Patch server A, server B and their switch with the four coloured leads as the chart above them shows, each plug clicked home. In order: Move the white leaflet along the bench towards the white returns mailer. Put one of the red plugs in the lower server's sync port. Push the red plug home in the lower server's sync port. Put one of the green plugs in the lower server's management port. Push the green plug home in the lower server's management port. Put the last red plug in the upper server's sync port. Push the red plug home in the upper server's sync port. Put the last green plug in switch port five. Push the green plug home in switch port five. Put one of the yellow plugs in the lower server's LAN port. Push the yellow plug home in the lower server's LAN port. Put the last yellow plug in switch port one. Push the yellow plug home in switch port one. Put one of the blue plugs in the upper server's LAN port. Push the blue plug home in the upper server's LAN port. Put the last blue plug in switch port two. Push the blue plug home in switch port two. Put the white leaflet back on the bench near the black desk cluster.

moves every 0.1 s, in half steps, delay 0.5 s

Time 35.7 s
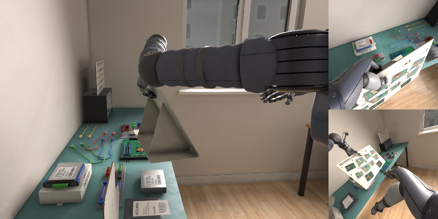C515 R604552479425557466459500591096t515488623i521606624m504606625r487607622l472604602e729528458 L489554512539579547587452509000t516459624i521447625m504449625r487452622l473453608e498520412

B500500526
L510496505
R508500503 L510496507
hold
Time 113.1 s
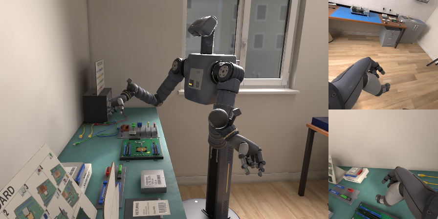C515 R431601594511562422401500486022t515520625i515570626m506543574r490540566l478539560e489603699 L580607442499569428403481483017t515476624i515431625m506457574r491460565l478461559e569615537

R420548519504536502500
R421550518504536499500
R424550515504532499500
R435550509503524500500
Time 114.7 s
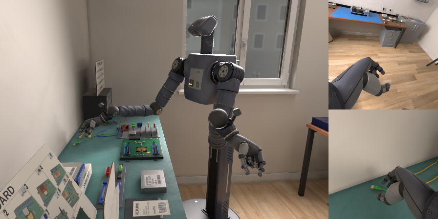C515 R383636603467567433410500544016t515525625i515569626m506544575r490540567l479539560e488611670 L580607442499569428403481483017t515476624i515431625m506457574r491460565l478461559e569615537

R485510487
R482512484
R478516482
R475520482
R482524486500498500500
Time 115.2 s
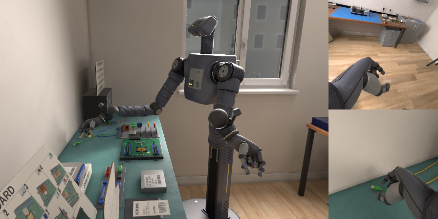C515 R382637603467567433410500544016t515525625i515569626m506544575r490540567l479539560e487611668 L580607442499569428403481483017t515476624i515431625m506457574r491460565l478461559e569615537

R492524491
R497522497
R497516500
R499512501
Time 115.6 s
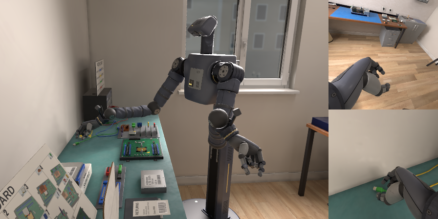C515 R377640599467567433410500544016t515525625i515569626m506544575r490540567l479539560e484609663 L580607442499569428403481483017t515476624i515431625m506457574r491460565l478461559e569615537

R500506500
hold
R501502501
hold
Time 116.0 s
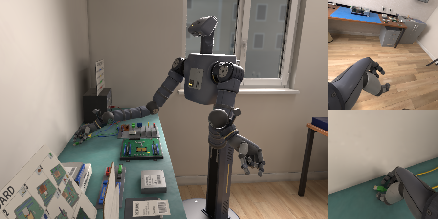C515 R376645598468567433410500543016t515525625i515569626m506544575r490540567l479539560e483608661 L580607442499569428403481483017t515476624i515431625m506457574r491460565l478461559e569615537

hold
Rt500506500i500495500
Rt500507500i500494500
Ri500494500
Rt499506500i500494500
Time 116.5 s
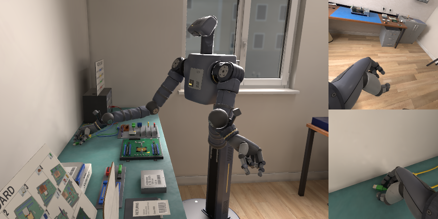C515 R376646598468567433410500543016t515525625i515569626m506544575r490540567l479539560e483608660 L580607442499569428403481483017t515476624i515431625m506457574r491460565l478461559e569615537

Rt499505500i500494500
Rt499505500i500494500
Ri500498499
Rt501514495i503487495m500500498r500500498l500500499
Rt502525489i504476489m500500497r500500497l500500497
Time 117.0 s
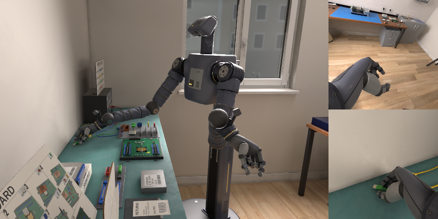C515 R376646598468567433410500543006t516532625i516562626m506544575r490540567l479539560e483608660 L580607442499569428403481483017t515476624i515431625m506457574r491460565l478461559e569615537

Rt502522491i504479491
Rt501516494i501483494m500500497r500500497l501500497
Ri497484494m500500497r500500497l501501497
Rm500500497
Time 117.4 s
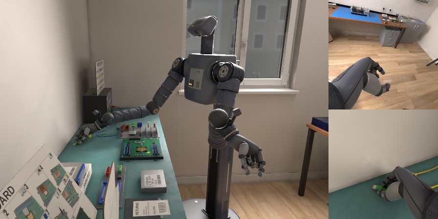C515 R376646598468567433410500543002t515534625i516559626m506544574r490540566l479539560e483608660 L580607442499569428403481483017t515476624i515431625m506457574r491460565l478461559e569615537

Rm500500497r500500497l500500498
Rt502515495m500500497r500500497l500500498
hold
Rm500500497r500501497l500501498
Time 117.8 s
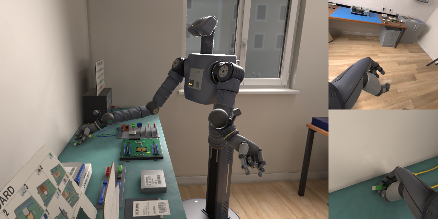C515 R376646598468567433410500543000t514536624i520559626m506544571r490540563l479539556e483608660 L580607442499569428403481483017t515476624i515431625m506457574r491460565l478461559e569615537

hold
hold
Rm500501498r499501499l500501499
hold
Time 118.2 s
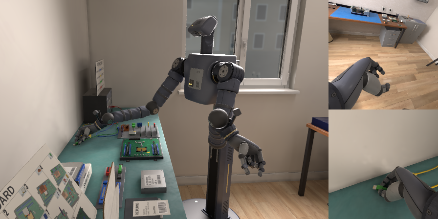C515 R376646598468567433410500543001t515536624i516559626m507544566r490540558l479540552e483608660 L580607442499569428403481483017t515476624i515431625m506457574r491460565l478461559e569615537

hold
R500486500m500500499r500502499
R500466500
R501442504501502501500e496498517
R505430514500504500500e498500524
R514432542500510500500e513508537
R525442569500514500500
R533458589500518500500t502517494i503481493
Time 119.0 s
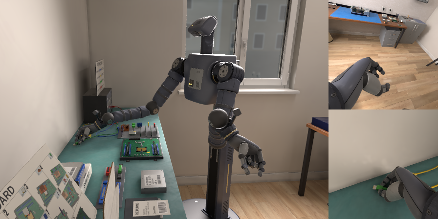C515 R376645598468567433410500543001t515536624i516559626m507545563r490542556l478542551e483608661 L580607442499569428403481483017t515476624i515431625m506457574r491460565l478461559e569615537

R534470596499518501500t503520492i504478491
R535480598499518501500t504524490i505475489
R537484599500518500500t504527488i505472487e547512560
R540488599500520500500t504529487i506470485e548508559
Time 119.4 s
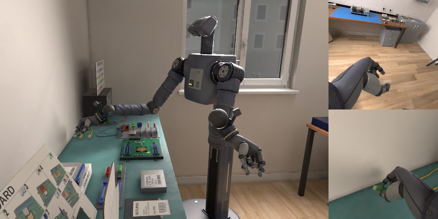C515 R378630604464567435413500548001t514536624i516559626m507545563r490543556l478542551e486610669 L580607442499569428403481483017t515476624i515431625m506457574r491460565l478461559e569615537

R540492599500520500500t505532484i507467482e552508553
R541494598500518500500e554506550
R543494597500518500500e557504548
R544496595500520500500e559500544
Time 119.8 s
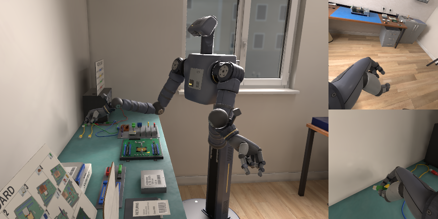C515 R386624625455567441420499560001t514536624i516559626m507545563r490543556l478542551e496613681 L580607442499569428403481483017t515476624i515431625m506457574r491460565l478461559e569615537

R546500594500520500500e562498541
R544500595500520500500e562496538
R543500597500518500500e561494534
R538500598500518500500e558492531
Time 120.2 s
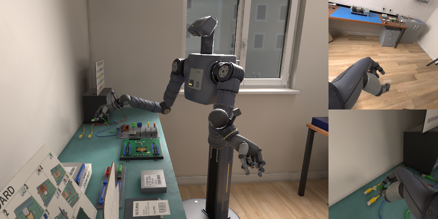C515 R394622644448567447428499569000t514537624i516559626m507545563r490543556l478542551e505614690 L580607442499569428403481483017t515476624i515431625m506457574r491460565l478461559e569615537

R534500599500520500500t506529487i506470485e553490528
R528500599500520500500t504521492i504477491m500501499r500501499l500501499e547488525
R524502600500520500500t504514495i503483494e541486524
R518502603501518501500e534486523
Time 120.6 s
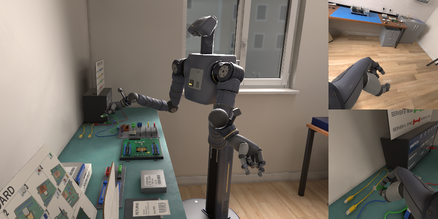C515 R404621665440566455439500579000t514537624i516559626m507545563r490543556l478542551e518614699 L580607442499569428403481483017t515476624i515431625m506457574r491460565l478461559e569615537

R514500604501518501500t503515495e526486520
R508500604500520500500e516486518
R505500604500520500500e508488517
R503502603500520500500e502488517
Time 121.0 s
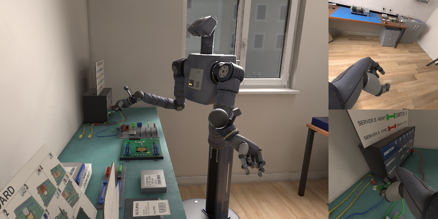C515 R411621687435566463451500587000t515537624i516559626m507545563r490543556l478542551e530612706 L580607442499569428403481483017t515476624i515431625m506457574r491460565l478461559e569615537

R500500603500520500500e496488517
R500500606500520500500e492488515
R498502605501520501500e489490515
R497504603501518501500
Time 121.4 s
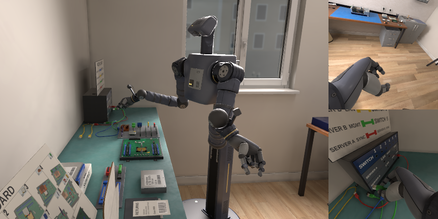C515 R415622713429566474466499594002t516535624i516559626m507546562r490544555l478543550e536608711 L580607442499569428403481483017t515476624i515431625m506457574r491460565l478461559e569615537

R491506603500518500500t502520493i503481492m500499501r500499501l500499501
R483512600500520500500t501516494i502484494
R472524591501520499500t502520493i503481492e449494506
R461534561501514499500t502523491i503478490e443496500
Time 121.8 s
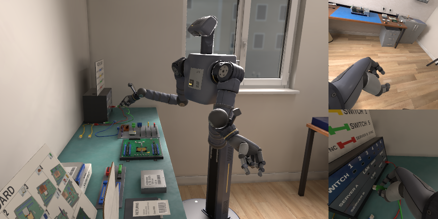C515 R415622734426566483478500598002t516535624i516559626m507546562r490544555l478543550e536605714 L580607442499569428403481483017t515476624i515431625m506457574r491460565l478461559e569615537

R452538530501508501500t503526489i504475488l501500500e442502490
R457538509t503529487i503472486
R465530500t505532485i503469484
R476518498t506533484i505468483
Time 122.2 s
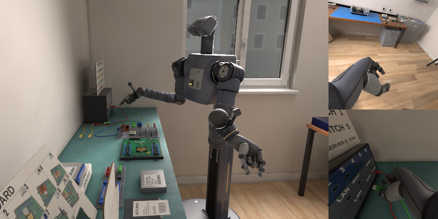C515 R413623757424565494492500600001t516535624i517559626m507545563r490543556l478542551e530603717 L580607442499569428403481483017t515476624i515431625m506457574r491460565l478461559e569615537

R485512498t506527488i504475488m500501499r500501499
R492508500t505518493i502483493l500501499
R496504498t505516495i502485495
R499502499
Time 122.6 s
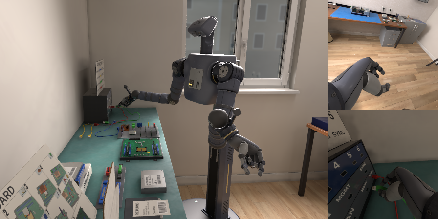C515 R403632766424565499499499600001t514536624i517558626m507545563r490543556l478542551e516603716 L580607442499569428403481483017t515476624i515431625m506457574r491460565l478461559e569615537

Rl500499500
hold
hold
Rt501516494i502483493
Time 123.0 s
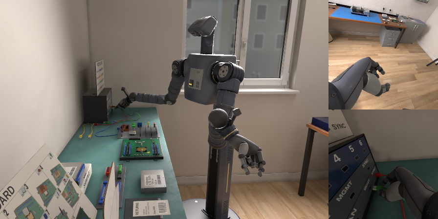C515 R400635766424565500499499600001t514536624i516559626m507546562r490543556l478542551e513603715 L580607442499569428403481483017t515476624i515431625m506457574r491460565l478461559e569615537

R500500500501498499500
R500500500504496496500
R499498499506494495500
R497498497507492496500
R499498499506494497500
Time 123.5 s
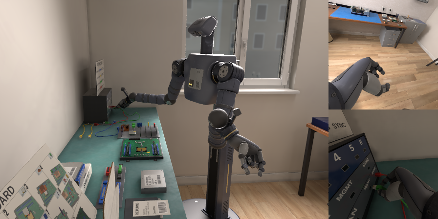C515 R400635766424565500499499600002t517536624i516559626m507546562r490544555l478542550e513603715 L580607442499569428403481483017t515476624i515431625m506457574r491460565l478461559e569615537

R500500500503496497500
R499500499
hold
hold
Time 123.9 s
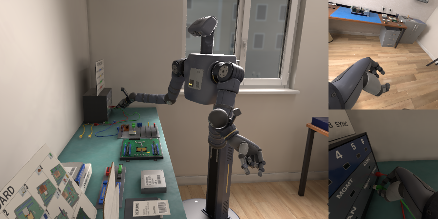C515 R400635766426567499495496600002t516536624i516559626m507546562r490544555l478542550e513602716 L580607442499569428403481483017t515476624i515431625m506457574r491460565l478461559e569615537

R501500499
hold
Rt500516494i503484494m500499501
hold
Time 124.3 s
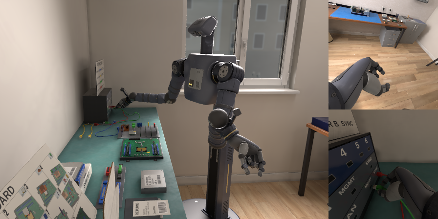C515 R400635766427568499492494600002t516536624i516559626m507546562r490544555l478542550e514602717 L580607442499569428403481483017t515476624i515431625m506457574r491460565l478461559e569615537

hold
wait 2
R497500500500498500500
R493500501499496501500
R492500500
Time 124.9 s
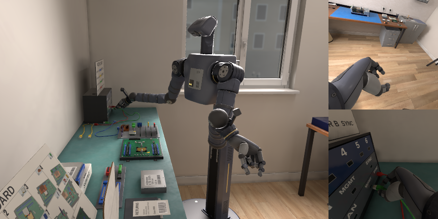C515 R400635765427568499492494600001t516536624i516559626m507545563r490544555l478542550e514602717 L580607442499569428403481483017t515476624i515431625m506457574r491460565l478461559e569615537

R493500498
R494498500
R494498500
R493498498
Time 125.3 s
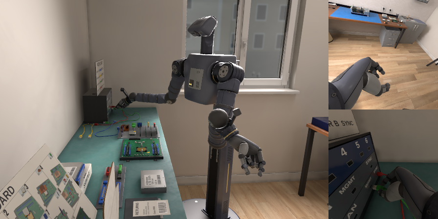C515 R399635765427568498491494599001t515536624i516559626m507545563r490544555l478542550e513601717 L580607442499569428403481483017t515476624i515431625m506457574r491460565l478461559e569615537

R492500500
R493500498
R493500498t503518494i503482494
Rt504521492i503479491
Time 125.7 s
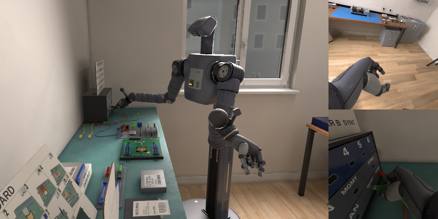C515 R398635765427568497491494599001t515536624i516559626m507545563r490544555l478542550e512601717 L580607442499569428403481483017t515476624i515431625m506457574r491460565l478461559e569615537

Rt505524490i504475489
R494500497t506526489i505472487
Rt507529486i506469485
Rt508532484i507467483
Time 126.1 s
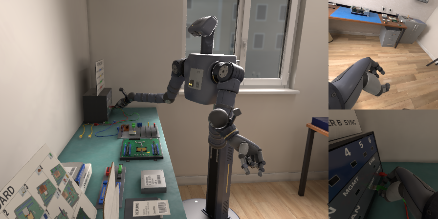C515 R397635765427568497491494599001t514536624i516559626m507545563r490544555l478542550e511601717 L580607442499569428403481483017t515476624i515431625m506457574r491460565l478461559e569615537

hold
hold
R501500499
R507500499
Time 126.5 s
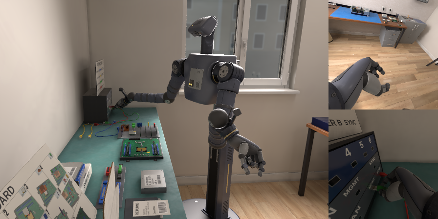C515 R396635765427568497491494599000t513537624i516559626m507545563r490544555l478542550e510601717 L580607442499569428403481483017t515476624i515431625m506457574r491460565l478461559e569615537

R510502499
R513500502t506525489i505473488m500501499
R513498502t505517494i503481493l500501500
R510500502t505514495i503483494
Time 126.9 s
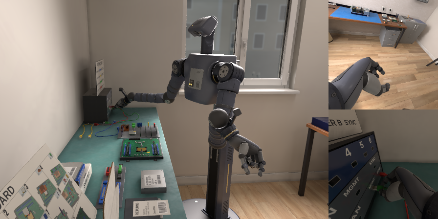C515 R396635765427568497491494599000t513537624i516559626m507545563r490544555l478542550e511601717 L580607442499569428403481483017t515476624i515431625m506457574r491460565l478461559e569615537

R506502500t503515495l501500500
R503500500i503483494
hold
hold
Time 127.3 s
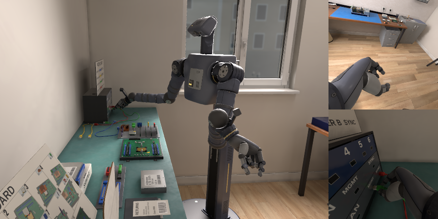C515 R398635765427568497491494599000t514537624i516559626m507545562r490544555l478542550e513602717 L580607442499569428403481483017t515476624i515431625m506457574r491460565l478461559e569615537

hold
R499500499503500500500e500496506
R496500498506500497500e497496503
R496498498507498496500
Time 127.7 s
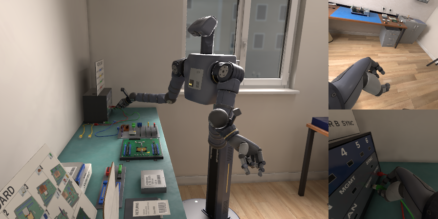C515 R400635766427568497491494599002t517536624i516559626m507546562r490544555l478542550e514602717 L580607442499569428403481483017t515476624i515431625m506457574r491460565l478461559e569615537

R496498498507498496500
Rt500516494m500499501
R499498499503500500500
R500498500503500500500
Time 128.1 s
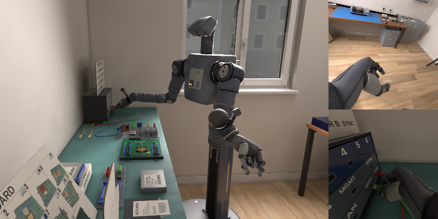C515 R399635765427569498491492599002t517536624i516559626m507546562r490544555l478542550e514601718 L580607442499569428403481483017t515476624i515431625m506457574r491460565l478461559e569615537

R500500500
hold
hold
hold
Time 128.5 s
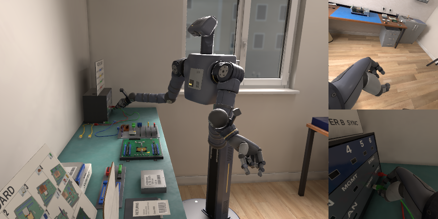C515 R399635765428570500490489599001t516536624i516559626m507545563r490544555l478542550e513601717 L580607442499569428403481483017t515476624i515431625m506457574r491460565l478461559e569615537

R500500500497502500500
R500500500497504500500
R500498500496506498500
R500498500496506498500
R497498500
R496500498
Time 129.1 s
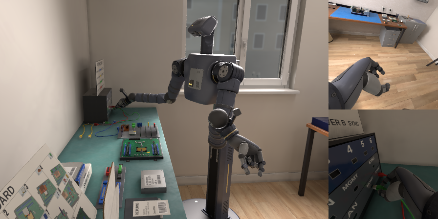C515 R399635765428570501490489599001t516536624i516559626m507545563r490544555l478542550e513601717 L580607442499569428403481483017t515476624i515431625m506457574r491460565l478461559e569615537

R496500498
R494500500
R493500498
R493500498
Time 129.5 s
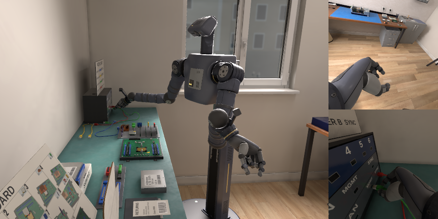C515 R398635765429570501494491599001t516536624i516559626m507545563r490544555l478542550e512602716 L580607442499569428403481483017t515476624i515431625m506457574r491460565l478461559e569615537

R493500498
R494498500t500515495
R494498500
Rt501518493i504479492l500500501
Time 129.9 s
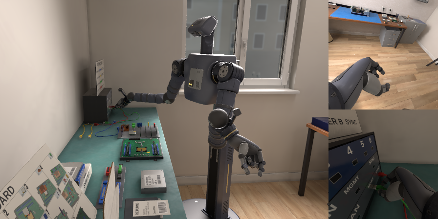C515 R397635765429570501494491599001t516536624i516559626m507545563r490544555l478542550e511602716 L580607442499569428403481483017t515476624i515431625m506457574r491460565l478461559e569615537

Rt501517494i503481493
Rt502520492i503478491
Rt502523491i502475489
Rt503526489i505472487
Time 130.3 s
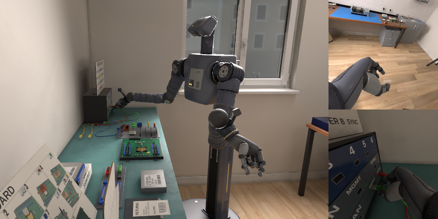C515 R396635765429570502494491599001t515536624i516559626m507545563r490544555l478542550e509601716 L580607442499569428403481483017t515476624i515431625m506457574r491460565l478461559e569615537

Rt504530485i505467483
R494502497t504531485i506466482
R492502497
R489500497
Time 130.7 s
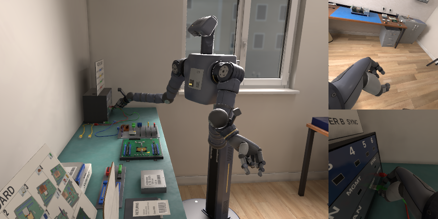C515 R396635765429570502494491599000t514537624i516560626m507545563r490544555l478542551e509601716 L580607442499569428403481483017t515476624i515431625m506457574r491460565l478461559e569615537

R486500494
R483502494
R483502494
R482502492
